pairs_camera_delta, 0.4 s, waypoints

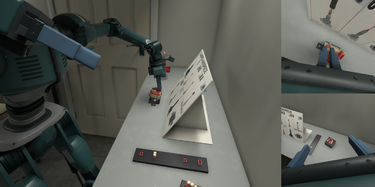R -85 -60 302, 82 43 37, 29 23 -93, 110. L 101 -39 1011, 17 88 45, 4 45 -89, 9. Base. Camera 504, -1 -89 -45

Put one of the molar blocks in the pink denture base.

R: position x=+0 y=+0 z=+0 | L: position x=+0 y=+2 z=+0 grip=+10 | base forward=+0 left=+0 turn_left=+0.0
